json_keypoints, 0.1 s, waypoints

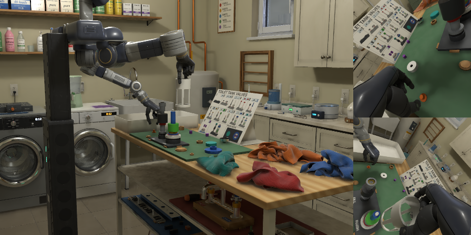R 479 -116 343, 0 0 -100, 77 64 0, 46, tips 15 6 125, 15 88 126, 6 45 63, -10 42 56, -22 41 51. L 496 278 74, -1 0 -100, -76 65 0, 16, tips 15 -25 124, 15 -69 125, 6 -43 74, -10 -40 66, -22 -39 60. Base. Camera -468 -1840 451, 46 87 -15, 88 -47 0
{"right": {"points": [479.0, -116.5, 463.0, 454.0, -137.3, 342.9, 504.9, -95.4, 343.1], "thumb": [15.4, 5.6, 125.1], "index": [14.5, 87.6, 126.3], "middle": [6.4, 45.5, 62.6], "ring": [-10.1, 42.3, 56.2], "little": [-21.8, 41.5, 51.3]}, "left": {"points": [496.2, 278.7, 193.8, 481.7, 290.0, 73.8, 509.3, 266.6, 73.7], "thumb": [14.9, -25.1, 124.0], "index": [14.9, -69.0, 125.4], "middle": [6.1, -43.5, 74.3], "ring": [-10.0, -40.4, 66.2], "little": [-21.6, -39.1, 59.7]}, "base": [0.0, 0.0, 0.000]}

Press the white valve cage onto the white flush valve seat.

{"right": {"points": [446.7, -82.4, 460.5, 427.0, -98.0, 340.4, 466.0, -65.7, 340.5], "thumb": [17.8, 47.1, 117.5], "index": [18.9, 47.0, 118.4], "middle": [6.4, 44.5, 63.4], "ring": [-9.6, 41.1, 57.0], "little": [-21.2, 41.0, 51.8]}, "left": {"points": [495.8, 278.7, 188.0, 481.6, 290.1, 68.1, 508.9, 266.9, 68.0], "thumb": [15.0, -24.9, 124.1], "index": [14.6, -69.2, 125.3], "middle": [6.0, -43.5, 74.7], "ring": [-10.1, -40.7, 66.5], "little": [-21.1, -39.1, 60.2]}, "base": [0.6, 0.3, 0.000]}
